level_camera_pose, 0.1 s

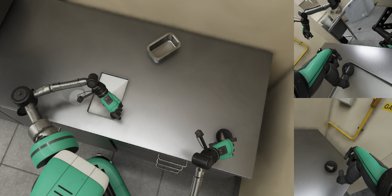R 330 1298 237, 13 93 33, 95 -21 23, 25, tips 16 19 107, 16 74 108, 6 44 74, -10 40 66, -21 39 60. L -166 1446 411, 19 97 -12, -63 22 74, 36, tips 15 -11 113, 15 -82 113, 6 -44 74, -10 -41 66, -21 -39 60. Camera 1481, 0 95 32, 100 0 0
R582825309513593533595479523025t500500500i500500500m500500500r500500500l500500500 L458862353519597488437522574036t500500500i500500500m500500500r500500500l500500500

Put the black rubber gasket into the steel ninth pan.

Rt500499500i501501500m500500499 L458862353518598488438521576037
